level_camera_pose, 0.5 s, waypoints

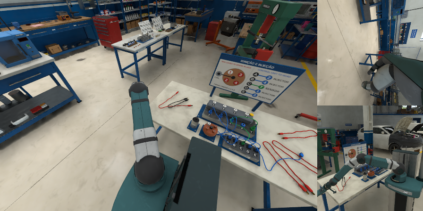R -173 757 888, 40 74 53, -80 0 60, 13, tips 15 27 124, 15 67 125, 6 43 74. Base. Head -65 46. Camera 1626, 0 72 69, 100 0 0
R457689472540574553420500560013t500500500i500500500m500500500 B500500500 E500500

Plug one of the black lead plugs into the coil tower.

Rt500499500 B403496550
